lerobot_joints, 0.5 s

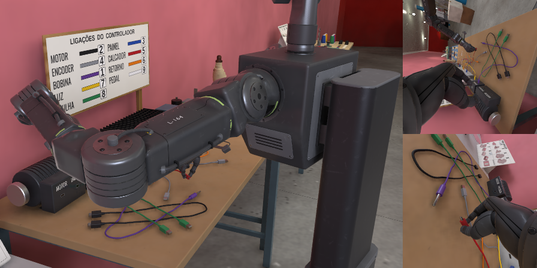R joints 89 38 -134 103 27 -12 36, 481 -105 41, 26 -5 -97, 26 97 2, 4, tips 15 26 104, 13 47 105, 6 38 53, -9 36 48, -18 35 43. L joints -18 79 25 108 117 -64 -99, 452 370 278, 57 -5 -82, 9 100 0, 18, tips 12 -18 104, 13 -60 106, 6 -37 62, -8 -34 55, -18 -33 50. Torso joints 819. Base. Camera -392 897 652, 59 -73 -33, -77 -63 2
{"right_j1.pos": 89.0, "right_j2.pos": 38.1, "right_j3.pos": -133.5, "right_j4.pos": 103.1, "right_j5.pos": 26.8, "right_j6.pos": -12.2, "right_j7.pos": 36.4, "right_grip.pos": 5, "right_thumb_x.pos": 15.3, "right_thumb_y.pos": 26.3, "right_thumb_z.pos": 104.4, "right_index_x.pos": 13.5, "right_index_y.pos": 47.4, "right_index_z.pos": 105.4, "right_middle_x.pos": 5.5, "right_middle_y.pos": 37.7, "right_middle_z.pos": 53.4, "right_ring_x.pos": -8.6, "right_ring_y.pos": 35.8, "right_ring_z.pos": 47.9, "right_little_x.pos": -18.2, "right_little_y.pos": 34.8, "right_little_z.pos": 43.3, "left_j1.pos": -18.0, "left_j2.pos": 79.1, "left_j3.pos": 24.8, "left_j4.pos": 108.4, "left_j5.pos": 117.5, "left_j6.pos": -64.4, "left_j7.pos": -98.6, "left_grip.pos": 22, "left_thumb_x.pos": 12.3, "left_thumb_y.pos": -18.2, "left_thumb_z.pos": 104.5, "left_index_x.pos": 12.9, "left_index_y.pos": -60.2, "left_index_z.pos": 105.6, "left_middle_x.pos": 5.6, "left_middle_y.pos": -37.1, "left_middle_z.pos": 62.4, "left_ring_x.pos": -8.4, "left_ring_y.pos": -33.8, "left_ring_z.pos": 55.5, "left_little_x.pos": -18.0, "left_little_y.pos": -33.2, "left_little_z.pos": 49.7, "t1.pos": 819.4, "forward.pos": 0.0, "left.pos": 0.0, "turn_left.pos": 0.0}

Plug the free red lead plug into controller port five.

{"right_j1.pos": 77.8, "right_j2.pos": 34.2, "right_j3.pos": -116.4, "right_j4.pos": 103.4, "right_j5.pos": 24.2, "right_j6.pos": -39.0, "right_j7.pos": 51.7, "right_grip.pos": 0, "right_thumb_x.pos": 14.1, "right_thumb_y.pos": 39.2, "right_thumb_z.pos": 100.4, "right_index_x.pos": 15.5, "right_index_y.pos": 34.9, "right_index_z.pos": 100.2, "right_middle_x.pos": 5.5, "right_middle_y.pos": 37.7, "right_middle_z.pos": 53.2, "right_ring_x.pos": -8.6, "right_ring_y.pos": 35.8, "right_ring_z.pos": 47.2, "right_little_x.pos": -17.6, "right_little_y.pos": 34.0, "right_little_z.pos": 43.6, "left_j1.pos": -18.0, "left_j2.pos": 79.1, "left_j3.pos": 24.8, "left_j4.pos": 108.4, "left_j5.pos": 117.5, "left_j6.pos": -64.4, "left_j7.pos": -98.6, "left_grip.pos": 22, "left_thumb_x.pos": 12.3, "left_thumb_y.pos": -18.3, "left_thumb_z.pos": 104.5, "left_index_x.pos": 12.8, "left_index_y.pos": -60.3, "left_index_z.pos": 105.5, "left_middle_x.pos": 5.5, "left_middle_y.pos": -37.1, "left_middle_z.pos": 62.4, "left_ring_x.pos": -8.4, "left_ring_y.pos": -33.8, "left_ring_z.pos": 54.8, "left_little_x.pos": -17.8, "left_little_y.pos": -33.2, "left_little_z.pos": 49.7, "t1.pos": 819.5, "forward.pos": 0.0, "left.pos": 0.1, "turn_left.pos": 0.0}
